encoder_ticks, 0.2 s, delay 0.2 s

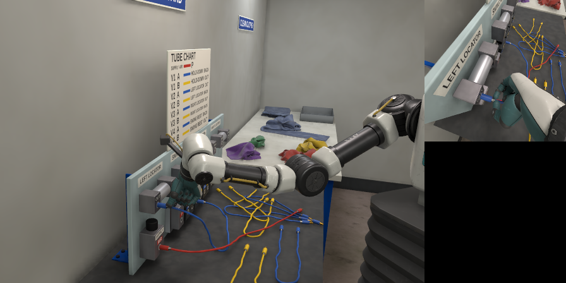R joints 57 5 48 -25 -99 135, 635 -377 1039, 52 -6 -85, -63 -69 -34, 0, tips 13 37 107, 19 53 110, 7 45 63, -10 43 55, -22 42 51. Torso joints 425. Base. Camera 940 564 1510, -40 -88 -26, -91 41 3
2693,2105,2593,1765,921,3589,0,13,37,107,19,53,110,7,45,63,-10,43,55,-22,42,51,425,0,0,2048

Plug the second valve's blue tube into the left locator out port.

2665,2099,2654,1759,889,3580,0,21,63,87,25,28,87,7,45,63,-10,43,55,-21,41,51,425,1,0,2048
